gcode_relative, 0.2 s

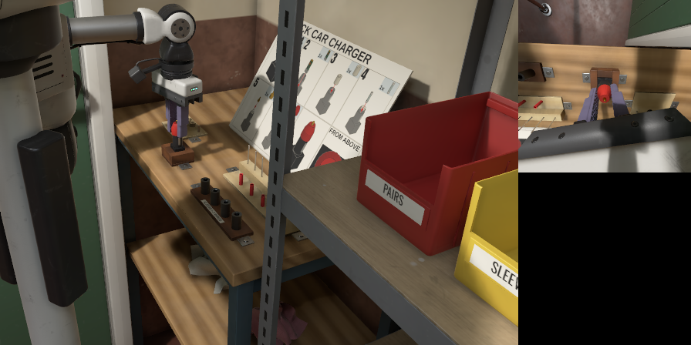R 716 113 923, -1 0 -100, 30 96 0, 23. Base. Camera -182 -533 1447, 78 39 -49, 47 -88 5

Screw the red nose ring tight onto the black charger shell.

G91 G1 X0.0 Y0.0 Z0.0 A0.0 B0.0 C0.0 S32.9
